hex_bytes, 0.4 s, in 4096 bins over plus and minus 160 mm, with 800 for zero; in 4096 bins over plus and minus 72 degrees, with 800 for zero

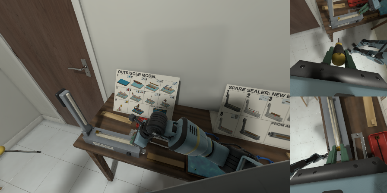R -59 543 294, -50 85 14, 26 0 96, 13. L -436 290 131, 33 88 34, 71 0 -71, 33. Base. Head -10 41. Camera 642, 0 66 75, 100 0 0

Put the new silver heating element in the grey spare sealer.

7BE80086F800800800FF8800800800800800800FFF800800800800800
